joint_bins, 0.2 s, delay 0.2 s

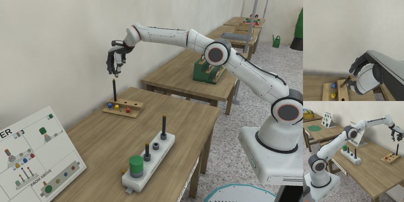R joints 26 54 37 -29 58 16, 850 -393 234, 15 3 -99, 64 -77 7, 28, tips 21 42 177, 34 91 178, 9 91 178, -14 57 94, -30 55 85. Torso joints 475. Base. Camera 586 794 697, 3 -88 -48, -100 -4 1

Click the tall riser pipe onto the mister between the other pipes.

129 140 112 128 132 124 52 128 128 128 128 128 128 128 128 128 128 128 128 128 128 128 128 128 128 128
